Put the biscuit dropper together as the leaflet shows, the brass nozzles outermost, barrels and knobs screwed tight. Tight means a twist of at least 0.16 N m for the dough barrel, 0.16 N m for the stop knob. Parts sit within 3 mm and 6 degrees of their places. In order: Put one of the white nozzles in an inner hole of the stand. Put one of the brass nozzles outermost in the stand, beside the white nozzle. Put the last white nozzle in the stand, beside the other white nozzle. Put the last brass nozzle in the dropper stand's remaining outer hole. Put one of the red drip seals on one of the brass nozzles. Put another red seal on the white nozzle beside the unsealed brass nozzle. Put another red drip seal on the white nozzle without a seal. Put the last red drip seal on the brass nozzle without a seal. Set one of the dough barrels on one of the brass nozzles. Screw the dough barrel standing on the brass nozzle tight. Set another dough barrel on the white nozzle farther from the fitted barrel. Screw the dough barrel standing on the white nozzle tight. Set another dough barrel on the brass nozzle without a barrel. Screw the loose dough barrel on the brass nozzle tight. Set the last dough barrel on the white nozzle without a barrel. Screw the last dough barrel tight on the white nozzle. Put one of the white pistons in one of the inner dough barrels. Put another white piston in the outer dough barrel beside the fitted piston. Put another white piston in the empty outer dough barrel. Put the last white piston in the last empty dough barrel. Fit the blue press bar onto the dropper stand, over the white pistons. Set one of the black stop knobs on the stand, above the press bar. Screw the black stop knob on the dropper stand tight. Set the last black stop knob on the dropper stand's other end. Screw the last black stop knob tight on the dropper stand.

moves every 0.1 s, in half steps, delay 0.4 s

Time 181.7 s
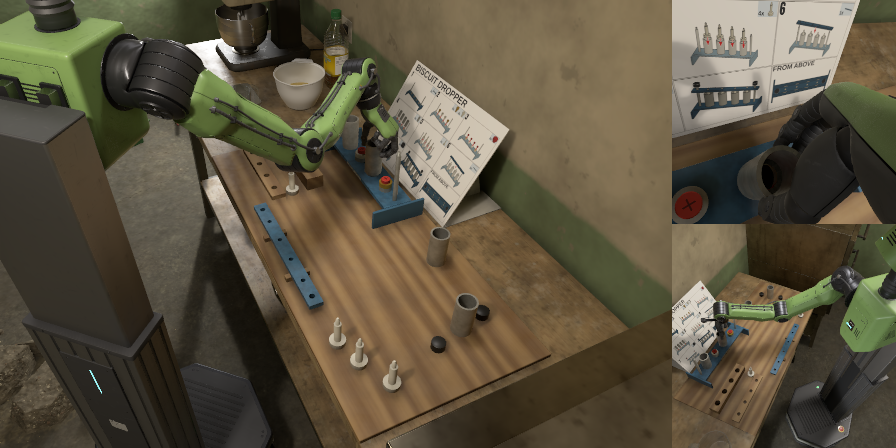C542 R529705555477595523576532444042t516516624i524573625m506573624r490542556e483663497

R498498507495544497500t501498500i500503500m500503500
R503500503503486503500t501496500i500503500m500503500
R507500502511430507500t500496500i500505500m500505500r500500502
R507500499514398504500m500505500r500499505
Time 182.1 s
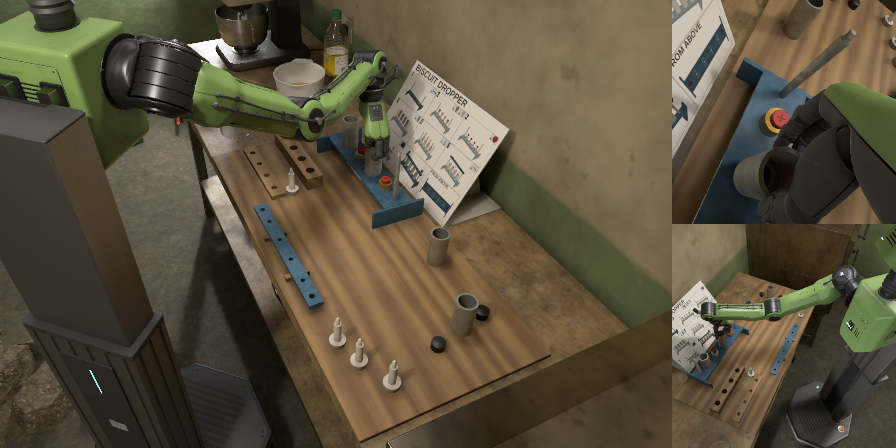C542 R529705555496596527507527404044t515516625i524575625m506574625r490542556e483650510

R506500498515390493500t500499500i499503500m500505500r500499505
R503502500510388487500i499501500m500502500r500499505
R501500504504386486500t500501500r500499504
R498498510493386488500
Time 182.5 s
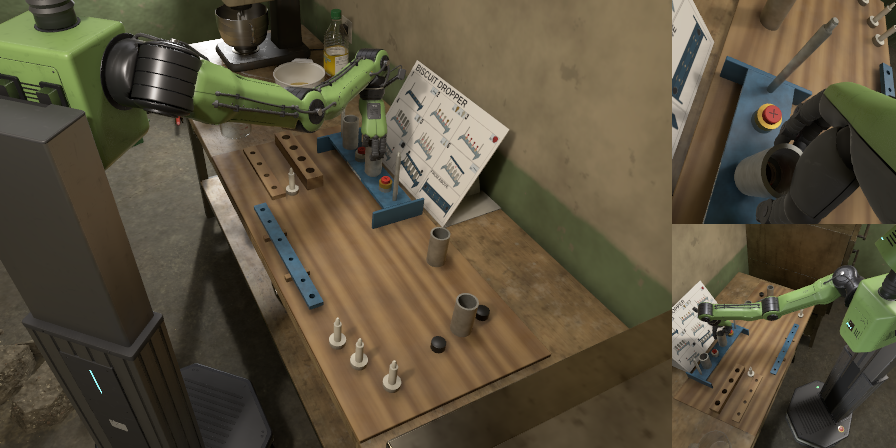C542 R529705556488595528527531409053t515512625i524580625m506579625r490542558e483656505

R499500511481388492500r500500502
R499500511475388495500
R497502513471388493500
R493502511470388488500
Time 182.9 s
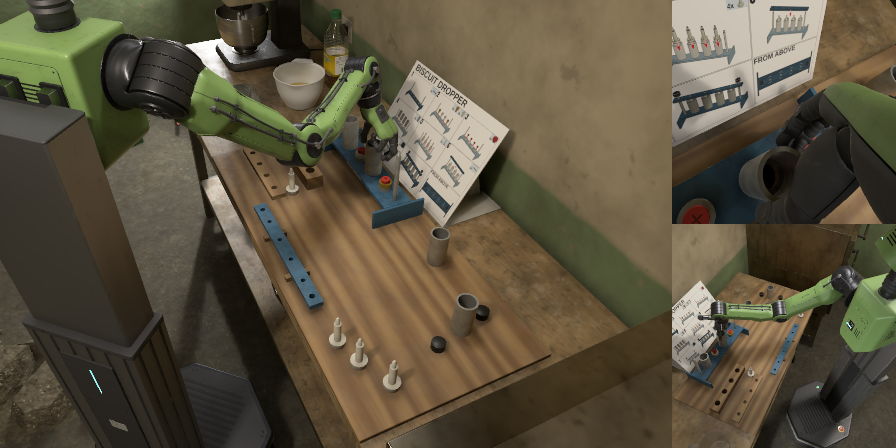C542 R529705555475595516588529462055t515512625i523582625m506582625r490540564e482666493

R489500509472388484500
R487502506472390479500t500505500i500495500m500493501
R486504501472390472500m500490501
R489502499476412473500i500495500m500495500
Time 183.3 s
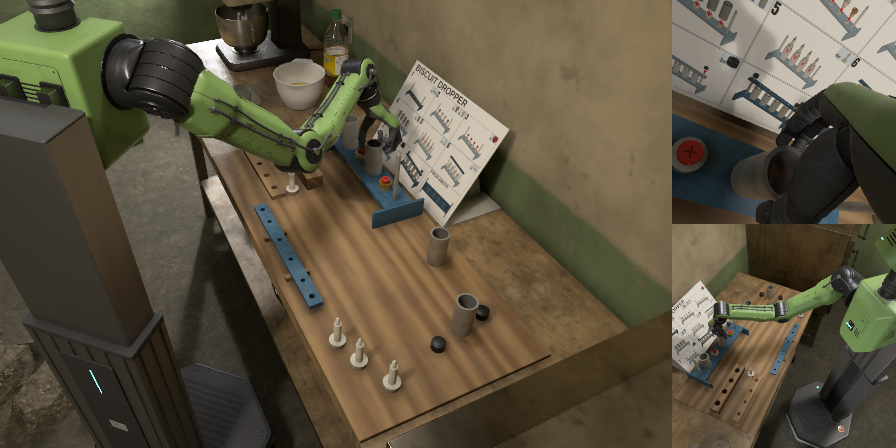C542 R529705556483596478590524536055t515512625i523582625m506582625r490540566e481666493

R493500501487454485500t499504500i500495500m500496500
R498500501503508503500t499504500i501500500m500499499
R506500501515562521500t500502499i500499499m500498499
R510498500523596528500t502510498i500495499m500495498r500500498
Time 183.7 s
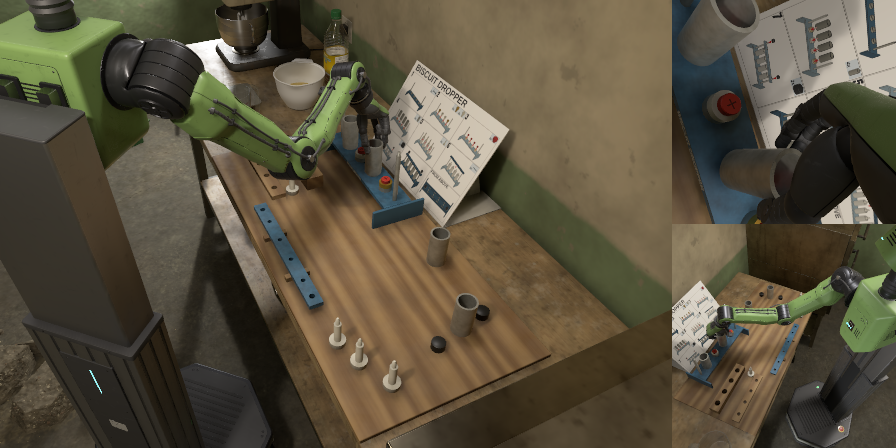C542 R528705556521590461549525584046t516516625i523578625m506576626r490540566e478670490

R512498498529610526500t503517497i499491499m500491498r500500497
R511498494529612520500t503520496i499490499m500490497r500500497
R506498492530612514500t503521496i499491499m500490498r500500497
R504498492529612510500m500489498r500500497
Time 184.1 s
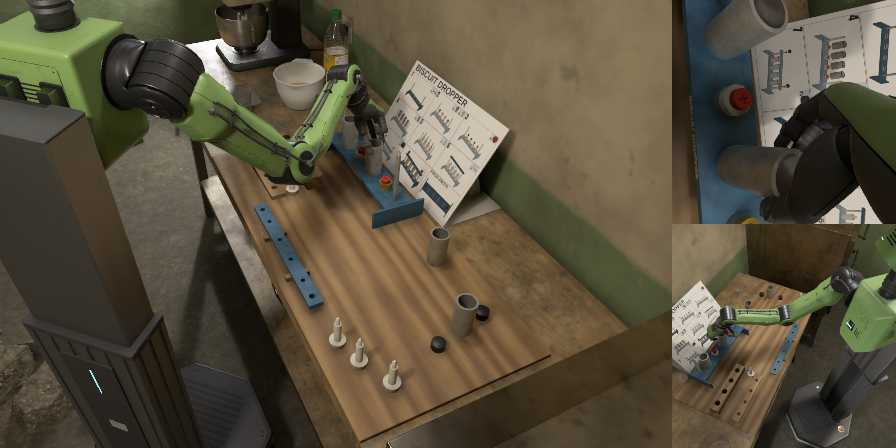C542 R529705556514591461556525579044t514518624i524577625m506575625r490540566e479669492

R501500492529612507500r500500497
R498500491524612507500t503519496m500490498r500500497
R496500495516614510500t503518496i499493499m500491498r500501497
R496502498504616515500t502517497i499494499
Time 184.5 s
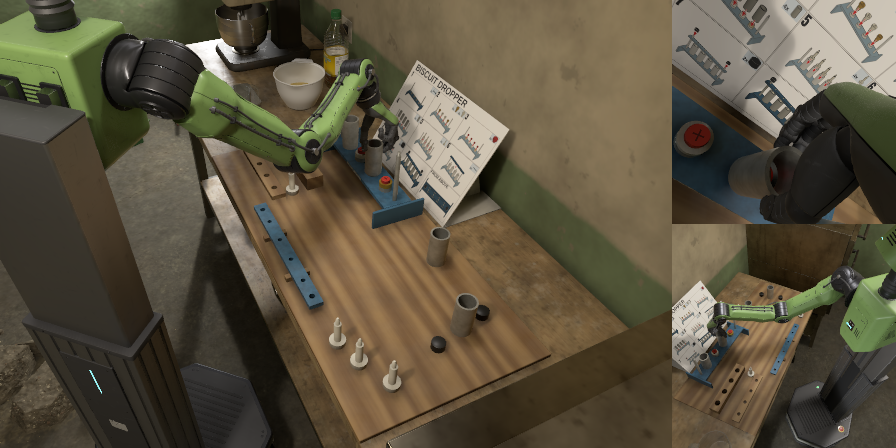C542 R529705556477597488595525518041t515519624i524575625m506574625r490540562e482666493

R497500503493616516500t501516497m500492499r500501498
R495500507487616513500t500510499i500497500m500496500r500500499
R494498508488616502500t500502500i500501500m500501500r500499501
R495498509491592495500t500500499i500502500m500502500
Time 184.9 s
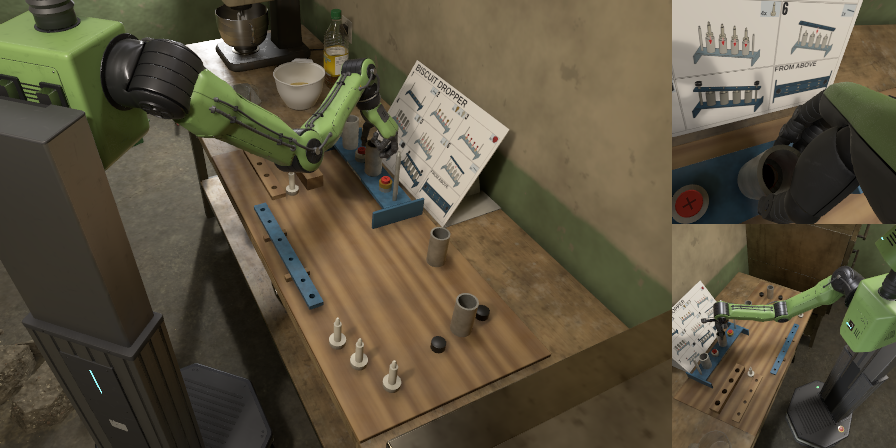C542 R529705555476595520583530454041t516518625i524575625m506574625r490541558e482665494

R498498507495548497500t501498500i500503500m500504500r500500501
R503498503501492502500t501497500i500504500m500504500
R506500501509436505500t500495500i500505500m500505500r500500502
R507502499514400504500t499497500r500499505
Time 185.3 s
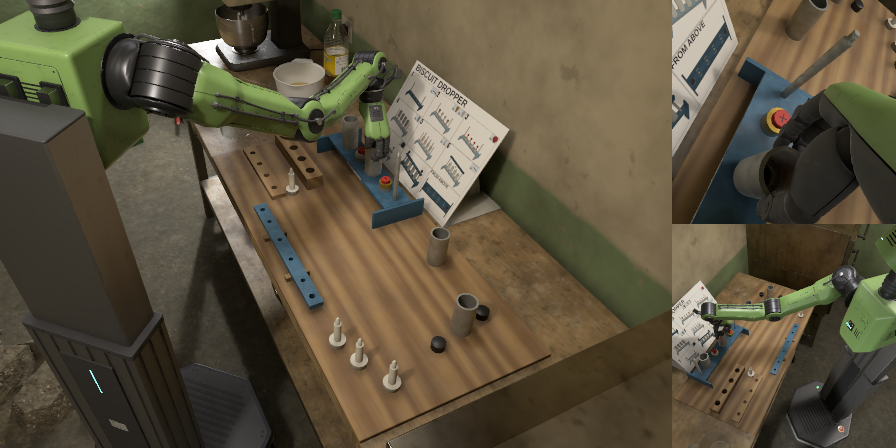C542 R529706555492596528516529406043t516516625i524575625m506573625r490541557e483653507

R506502501515388496500t499499500r500499506
R503500503511388488500r500500505
R499498506504388486500
R499498508494388487500m501501500r500500502
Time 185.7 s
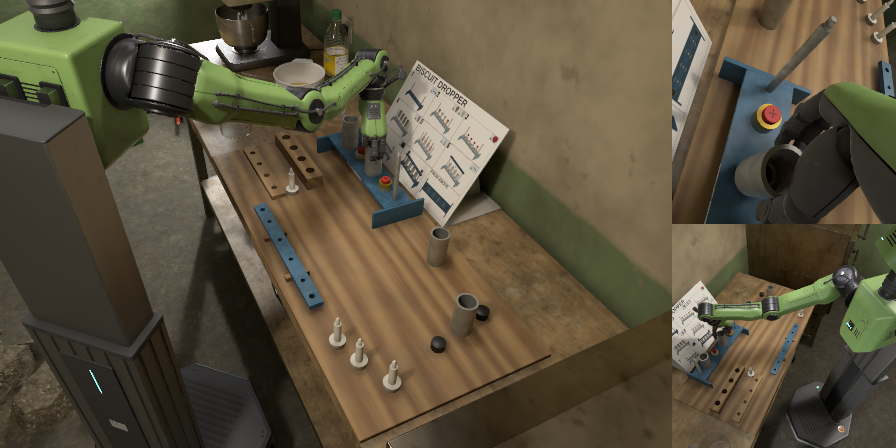C542 R529705556489595529526531408053t516512625i524580625m506579625r490541559e483656504

R498500510484388493500
R499500511475388495500
R497502513471386493500
R495502509470388488500
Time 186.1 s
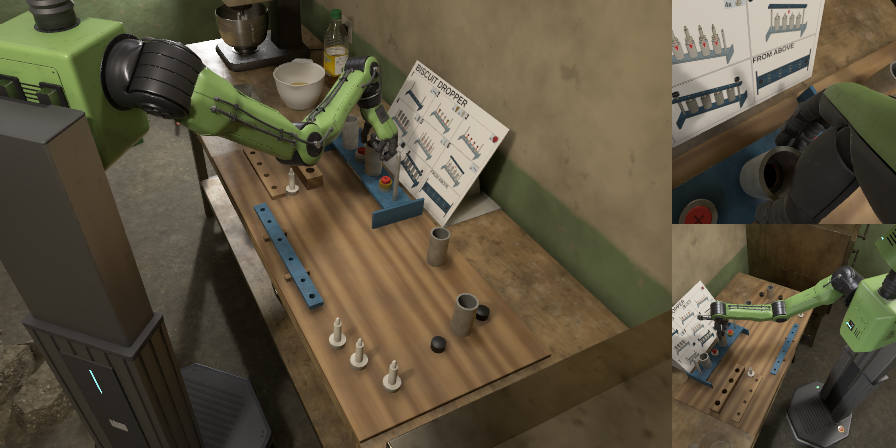C542 R529705556475595517587530460054t516512625i524581625m506581625r490540565e482666493

R489500506472390484500
R488502504471390480500t500505500i500495500m500495500
R487504503470390473500
R488502502477406472500i500495500m500495500
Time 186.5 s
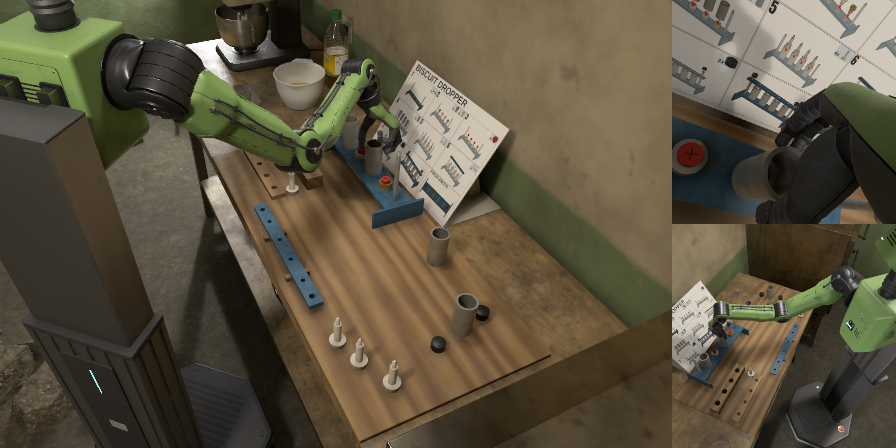C542 R529705556482596479591525534054t515512625i524581625m507581625r490540566e481666493

R493502501487448485500t499504500i500495500m500495500
Rt499504500i499500500
R498500501t500501500i500499500m500499500
R497500500500500500500t500509498i499495499m499497499r500500499
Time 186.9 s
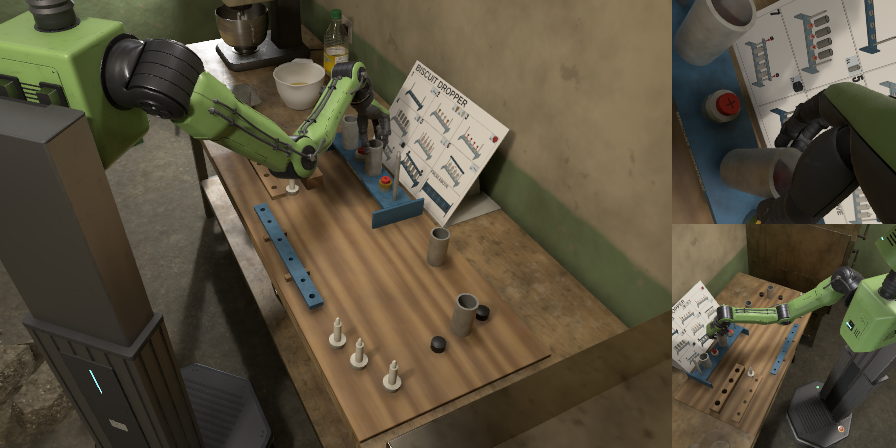C542 R529706556525588460544526586046t516516625i524577625m507577625r490540566e477672489

Rt501517497i499491499m499493498r500500497
Rt501520495i499489498m500491497
Rt501519496r500500497
R498500501t501520495i500488498m500490497r500500497
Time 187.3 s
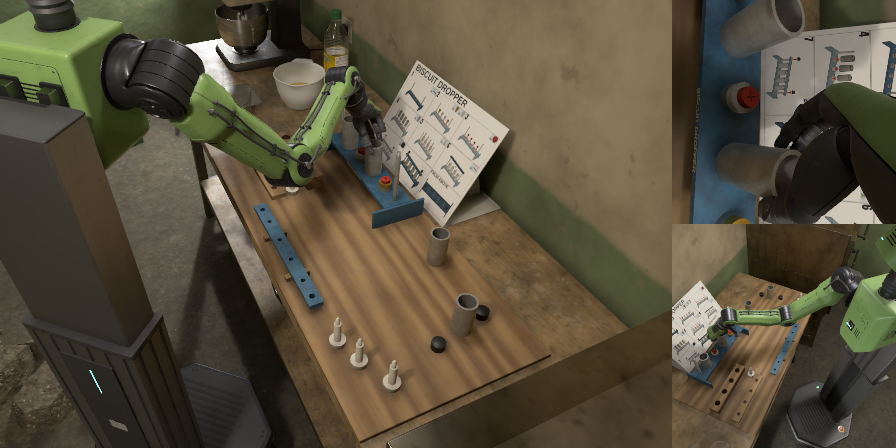C542 R528705556534586461533528590044t515517625i524577625m507575625r490540566e477672488

R497500503t501520496m500491498r500500497
Rr500500497
hold
Rt501520496r500501497
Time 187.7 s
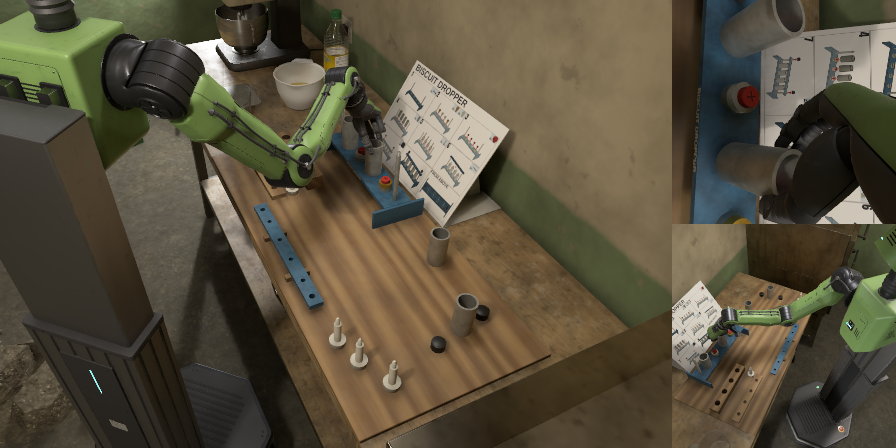C542 R528706556534586462533527591041t515519624i523576625m506574625r490540562e477672488

hold
R496500501500504503500t501518496i499490499m500493498
R500498500509536514500r500501499
R506498501519578526500
R509498498526604528500t503517497r499501499
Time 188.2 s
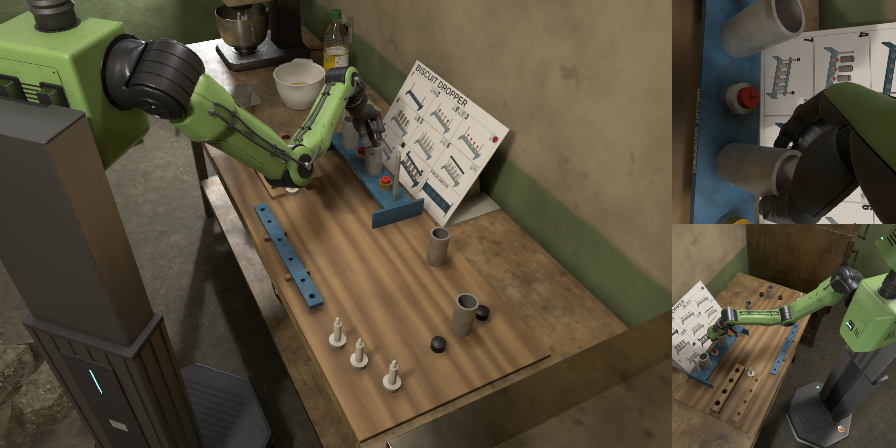C542 R528706556534586462533527591041t515518624i524576625m506573625r490541558e477672488

R509498495527612524500
R506498492528614518500t505517497i499492498r500501499
R502498490530614514500t505516497r500501500
R500500490529614510500
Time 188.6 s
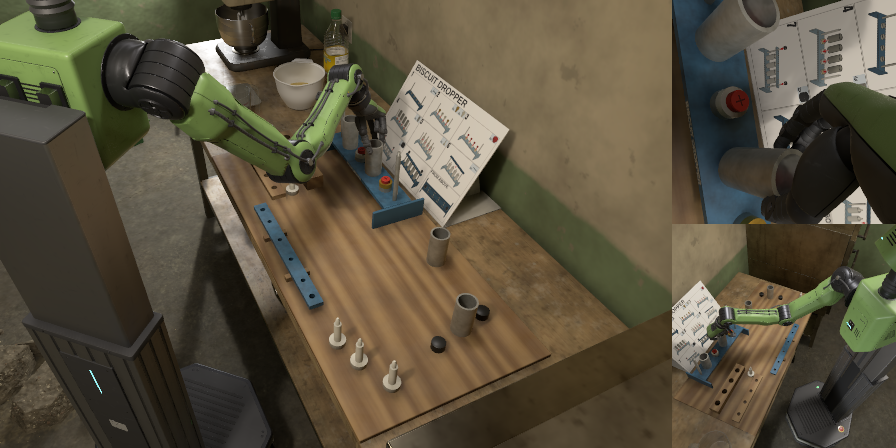C542 R529706557509592462561525575041t513518624i524575626m506574625r490542556e480668492

R498502491526614507500t504516497
R496502493519614508500t504518497i499491499m500490498
R495502497512616511500
R494502499499618514500t502519496
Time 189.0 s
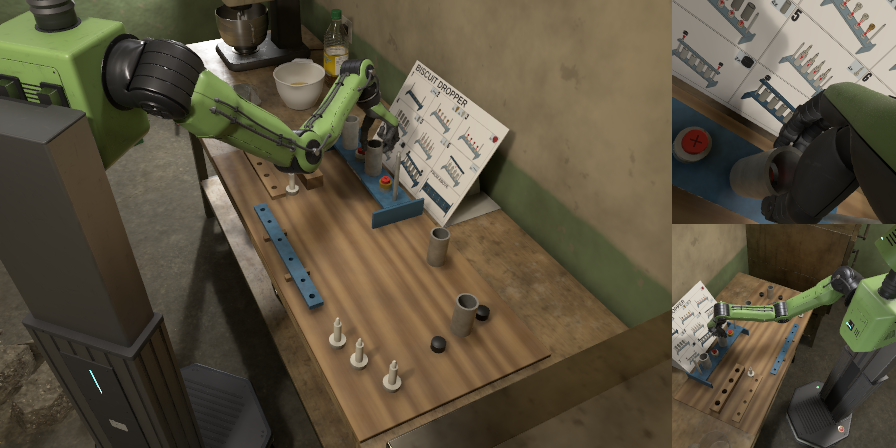C542 R529705556476597492596525511041t514519624i524575625m506574625r490543556e482666492

R495502504490616516500t501517497i499492499m500492499
R494500508486616509500t500508499i499497500m500497500
R494498508487612497500t500501500i500501500m500501500
R495498507491576495500t500499500i500502500m500503500
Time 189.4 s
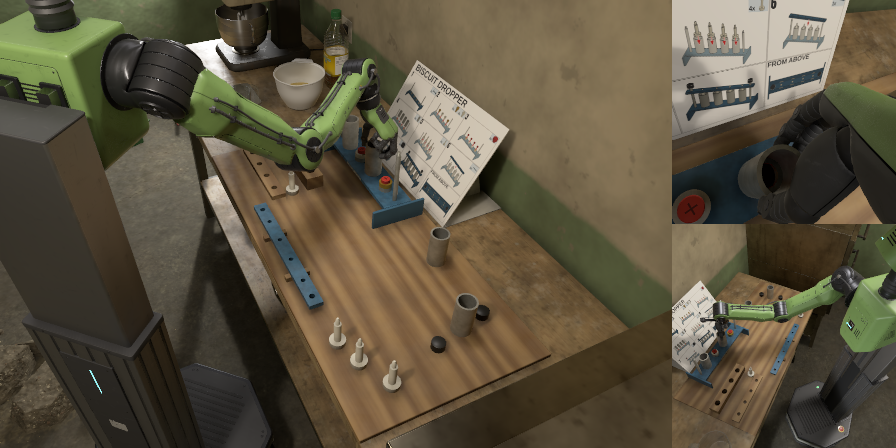C542 R529706555477595522579531447042t516518625i524575625m506574624r490543556e482665495

R499500506497528497500t500497500i500503500m500504500
R504500502505468503500t500496500i500504500m500505500
R507500499512416508500t500495500i500505500m500505500r500498504
R507500499514392501500t499497500i500504500r500499505
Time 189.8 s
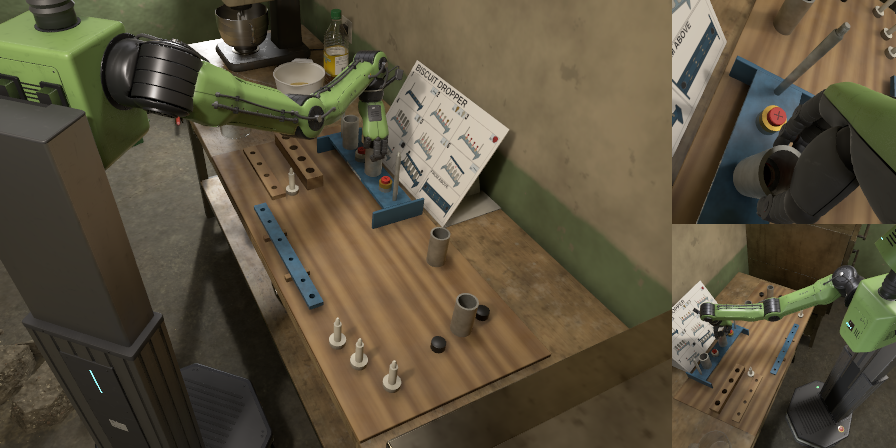C542 R528706555498596527503527404043t516517625i524576625m506574625r490543556e483649510

R506500501514388491500i500501500r500499505
R500500503510388487500t499500499r500499505
R498498507501388486500r500499505
R499500511490386490500
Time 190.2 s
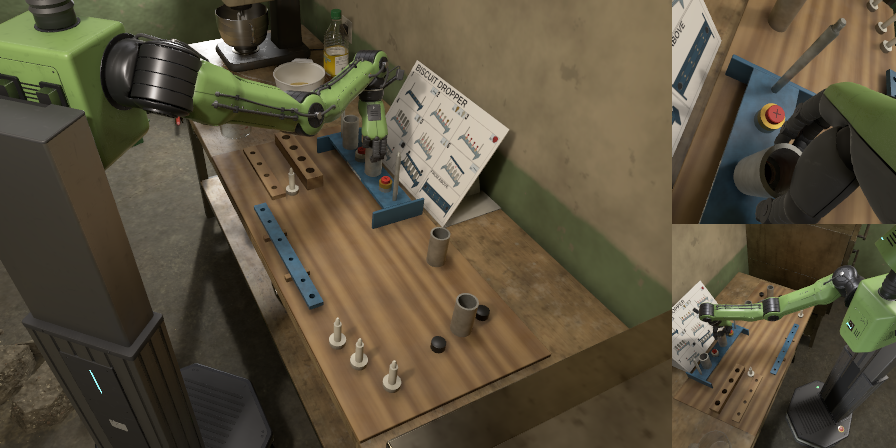C542 R529706556486595528533532411053t516512625i524581625m506580625r490542558e483657503

R499500511479388494500
R499500511474388493500
R496502511470388491500
R494502508470388488500
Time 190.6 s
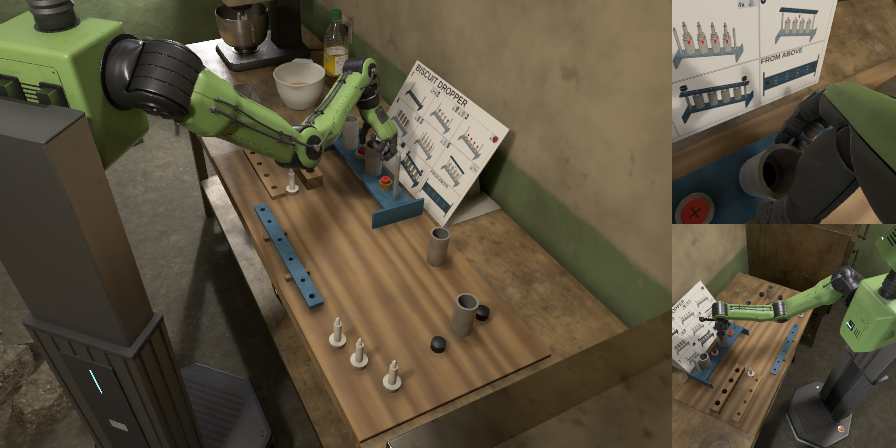C542 R529706555475595518586530458054t515512624i524581625m506581625r490541564e482666494

R489502506470388483500t500502500i499498500m500499500
R487502503473390476500t500505500i499495500m500495500
R486502501473392470500t500505500i500495500
R490502500481422477500t500505500i500495500m500495500
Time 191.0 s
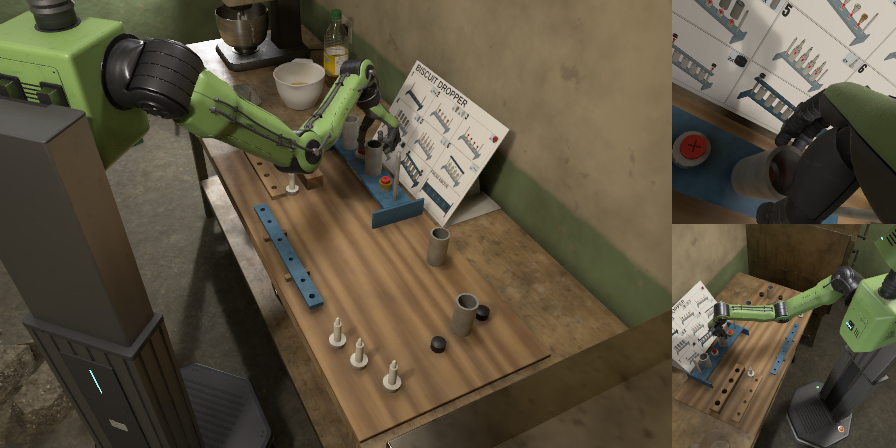C542 R529706556481596480591525532054t515512624i524581625m506581625r490541566e481666493

Rt500504500i501500500m500496500
R501500502505526509500t500504500m500501500
R507500499517576524500i500496500m500498500
R512498498526602528500t501511499i499492499m500494499r500500498
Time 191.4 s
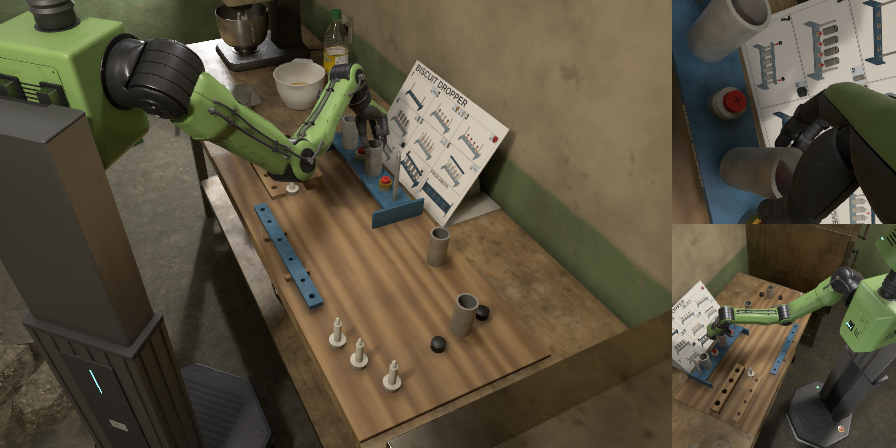C542 R528706556524589461545526586047t515516624i523578625m506577625r490541566e478671489

R510498497529610523500t502518496i498489498m500489497r500500497
R509498492530612517500t503519496
R505498491529612513500t503520496i499489498m500489497r500500497
R502498490530612509500r500500497
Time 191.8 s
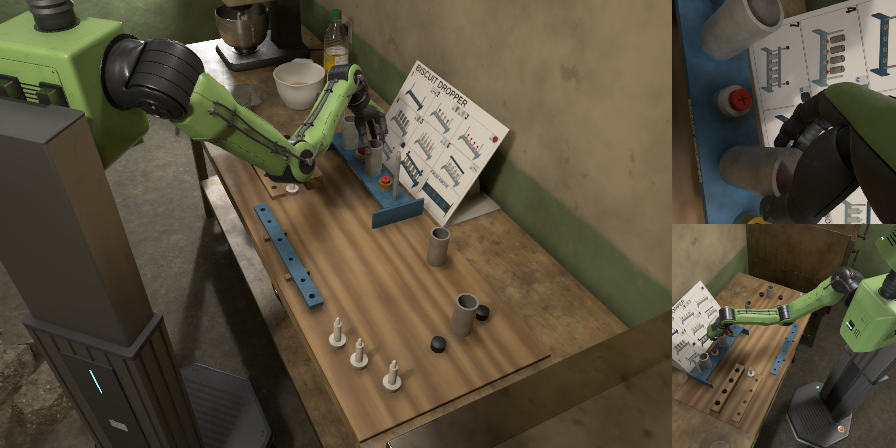C542 R528706556510592462560525576044t514518624i524577626m506576625r490541566e480668492

R498500491528612506500
R496500493522614508500r500501497
R496500495512614511500
R494500499500616516500t501519496i498491499m500491499r500501497
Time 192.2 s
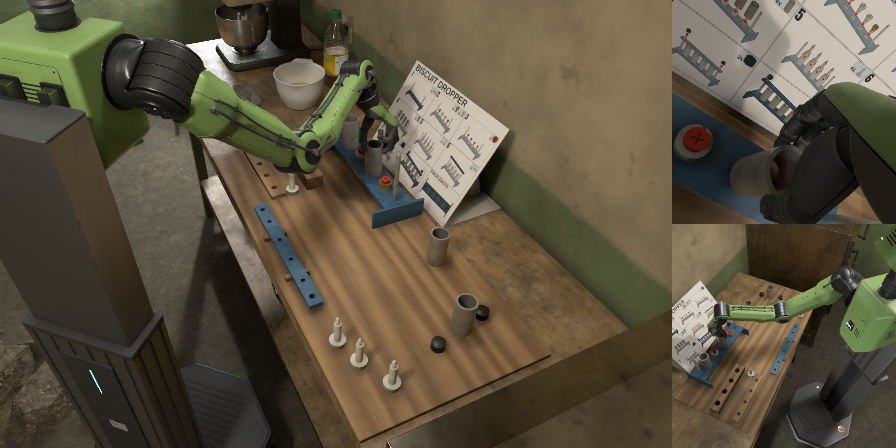C542 R529706556478596485594525522041t515519624i524576625m506575625r490541562e482666493

R494500502490616516500t500518496i499493499m500492499
R494500505488616510500t500509499i499497500m500497500r500500499
R492498506489614499500t500501500i500501500m500501500r500500502
R494498508491580495500t500499500i500502500m500503500
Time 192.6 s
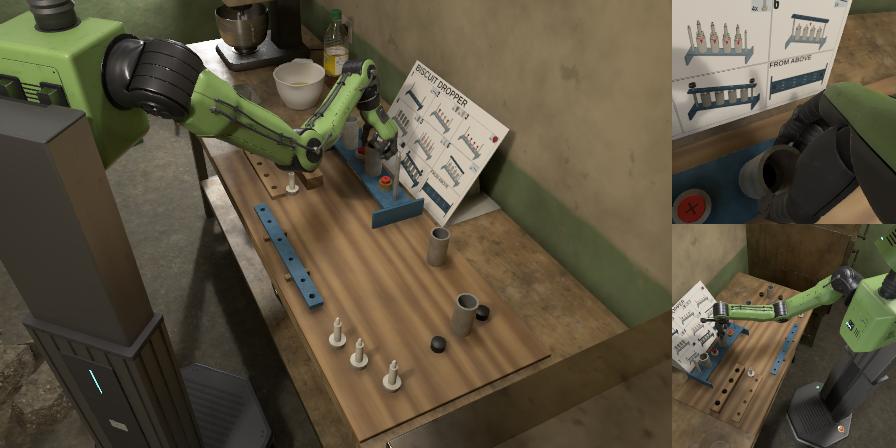C542 R529706555478595524573532440042t516517625i524574625m506574624r490542558e482663497

R497498505t500498500i500503500m500504500
R504498502505474503500t500497500i500504500m500505500
R508500501511422507500t500496500i500505500r500499502
R507502499514394501500m500503500r500499504
